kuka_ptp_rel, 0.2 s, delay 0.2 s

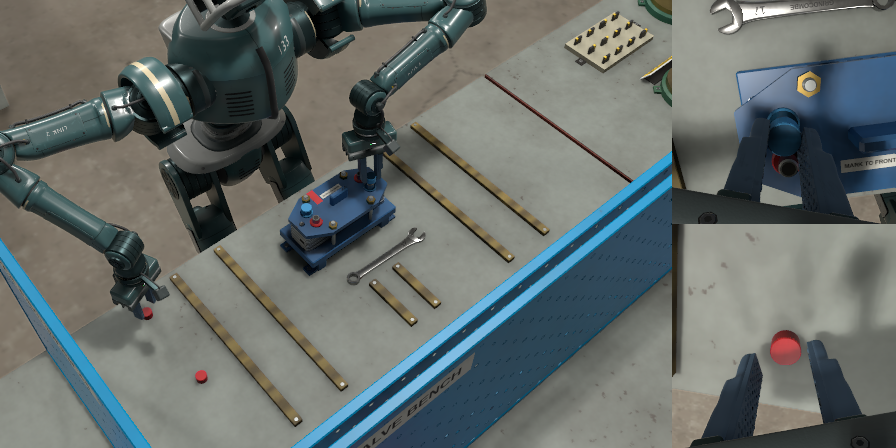R joints 62 105 -100 131 -111 58 7, 218 -418 853, 0 0 -100, 42 -91 0, 35. L joints 108 43 -113 136 83 -70 73, 328 129 976, 14 -5 -99, -35 -94 0, 23. Torso joints 426. Base. Camera 1199 -696 2364, -47 39 -80, 64 77 0

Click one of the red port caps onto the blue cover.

R: PTP_REL {A1 -0.96, A2 -1.46, A3 -1.25, A4 -1.34, A5 -1.53, A6 -1.83, A7 0.94}
L: PTP_REL {A1 -1.11, A2 -0.19, A3 -0.75, A4 0.17, A5 -1.83, A6 0.45, A7 0.80}
L: GRIP(0.1)
